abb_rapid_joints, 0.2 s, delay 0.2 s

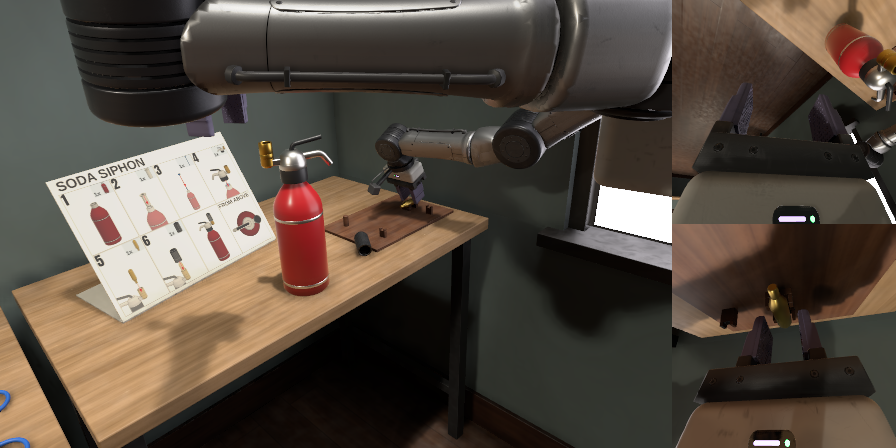R joints 48 7 -13 41 -8 -91 -82, 653 -331 45, -4 -38 -93, 100 -9 0, 34. L joints 96 53 -85 97 95 -99 -116, 539 308 388, 0 0 -100, 32 -95 0, 70. Torso joints 380. Base. Camera -56 693 518, 64 -65 -40, -73 -67 -8
T_ROB_R: MoveAbsJ [47.8,7.2,-12.8,40.8,-7.7,-90.9,-81.5], vmax, fine, tool0;
T_ROB_R: g_MoveTo 34.4;
T_ROB_L: MoveAbsJ [96.3,52.8,-85.5,97.3,95.0,-98.8,-116.3], vmax, fine, tool0;
T_ROB_L: g_MoveTo 70.4;
Set_torso [379.8];
Set_base [0.0,0.0,0.0];

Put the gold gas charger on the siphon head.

T_ROB_R: MoveAbsJ [48.2,7.1,-12.9,39.1,-7.6,-89.6,-81.3], vmax, fine, tool0;
T_ROB_R: g_MoveTo 10.4;
Set_base [-0.2,0.0,0.0];
